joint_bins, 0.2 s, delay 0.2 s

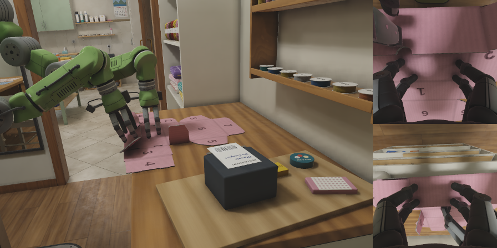R joints -21 -5 37 86 130 126 64, 514 -56 883, 30 1 -95, -1 100 1, 65, tips 18 -41 146, 18 41 147, -18 40 145, -18 -42 146. L joints -17 31 15 58 134 128 61, 596 38 857, 4 1 -100, 1 100 1, 101, tips 18 49 147, 18 -68 146, -18 -46 146, -18 47 147. Torso joints 716. Base. Camera 581 -941 1193, 14 94 -32, 98 -16 -6

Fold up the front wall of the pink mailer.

120 99 123 163 126 110 150 133 128 128 128 128 128 128 128 128 128 128 127 127 128 128 128 128 128 128 128 41 128 121 126 128 138 125 128 137 125 128 120 125 128 128 128 128
